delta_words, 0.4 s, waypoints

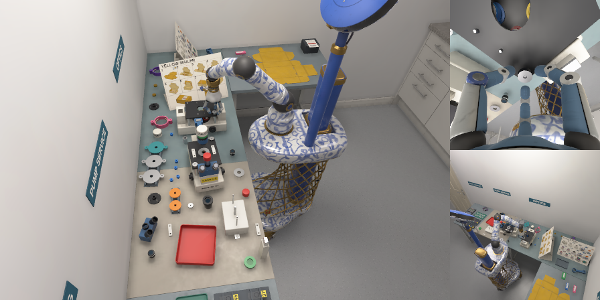R -61 1127 1309, 0 100 0, 94 0 35, 39, tips 0 -27 146, 23 14 146, -24 14 147. Base. Camera 2093, 0 75 66, 100 0 0

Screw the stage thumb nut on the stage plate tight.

R down 6 ccw 32 close 14t500508500i494496500m508495500 B500501500
